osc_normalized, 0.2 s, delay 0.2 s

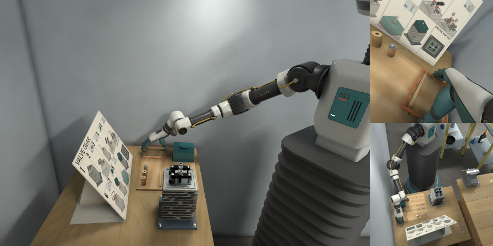R 341 -688 16, 2 -1 -100, 84 -54 2, 96, tips 16 -15 121, 21 111 122, 4 110 123, -12 110 120, -28 103 103. Base. Camera 871 209 698, -56 -71 -43, -80 59 8

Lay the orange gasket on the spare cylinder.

[0.038, 0.106, 0.190, 0.004, 0.018, 0.028, -1.00, 0.000, 0.000, 0.000, 0.000, 0.000, 0.000, 0.000, 0.000, 0.000, 0.000, 0.000, 0.000, 0.000, 0.000, 0.000, 0.000, 0.000, 0.000]
